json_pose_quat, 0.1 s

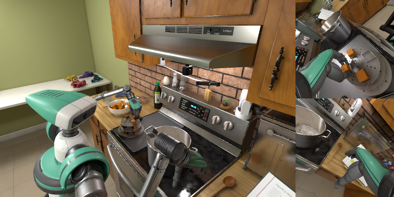R 329 -497 284, 0 0 -100, 100 0 0, 96, tips 15 -12 123, 21 106 124, 4 106 125, -13 107 122, -28 104 102. L 521 200 119, 0 0 -100, -2 100 0, 23, tips 15 -27 124, 24 -64 126, 6 -65 125, -10 -43 56, -22 -42 51. Base. Camera -17 -777 784, 51 75 -42, 82 -57 -3
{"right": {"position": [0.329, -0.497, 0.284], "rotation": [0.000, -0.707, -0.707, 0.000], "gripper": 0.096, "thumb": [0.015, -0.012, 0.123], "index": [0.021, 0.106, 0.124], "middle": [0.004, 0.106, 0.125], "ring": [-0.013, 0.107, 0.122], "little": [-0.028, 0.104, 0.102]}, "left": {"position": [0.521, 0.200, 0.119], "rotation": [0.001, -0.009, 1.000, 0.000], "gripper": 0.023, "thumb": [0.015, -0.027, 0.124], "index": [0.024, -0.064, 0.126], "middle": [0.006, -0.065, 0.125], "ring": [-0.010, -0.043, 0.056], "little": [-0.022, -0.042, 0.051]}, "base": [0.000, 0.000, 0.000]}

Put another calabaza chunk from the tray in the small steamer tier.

{"left": {"position": [0.522, 0.200, 0.120], "gripper": 0.025, "thumb": [0.015, -0.026, 0.124], "index": [0.024, -0.066, 0.126], "middle": [0.006, -0.067, 0.125], "little": [-0.021, -0.042, 0.051]}}
